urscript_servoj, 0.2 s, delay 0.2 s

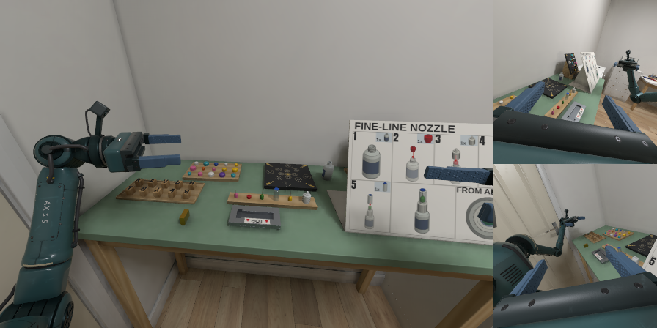R joints 31 37 17 111 -57 90 -25, 388 -229 1062, 12 99 -7, 99 -13 -12, 110. L joints 31 33 18 108 -79 83 -33, 475 258 1047, 47 -88 -7, -88 -47 -3, 110. Torso joints 255. Base. Camera 119 19 1212, 87 18 -46, 20 -98 0
servoj([0.5359, 0.6520, 0.3009, 1.9398, -0.9997, 1.5679, -0.4431]) # right
rq_move(0) # right
servoj([0.5492, 0.5774, 0.3221, 1.8891, -1.3773, 1.4409, -0.5784]) # left
rq_move(0) # left
set_torso([0.255])
set_base([0.000, 0.000, 0.0000])

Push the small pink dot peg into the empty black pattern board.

servoj([0.5357, 0.6525, 0.3026, 1.9449, -0.9980, 1.5668, -0.4401]) # right
servoj([0.5474, 0.5781, 0.3263, 1.8920, -1.3740, 1.4420, -0.5777]) # left
set_base([0.085, -0.037, 0.0233])
